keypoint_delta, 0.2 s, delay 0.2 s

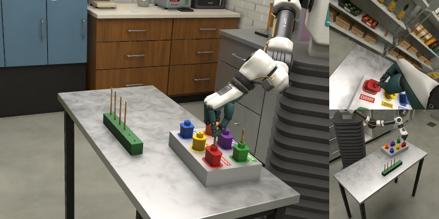R 179 492 1118, -3 100 -3, -97 -4 -24, 0, tips 15 39 124, 17 50 125, 6 45 63, -10 43 56, -22 42 50. Base. Camera 641, 3 36 93, 100 -7 0

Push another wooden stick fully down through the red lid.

R500515501501501500501501500t502515495i502489496m500500500r500500500l500500500 B500500500
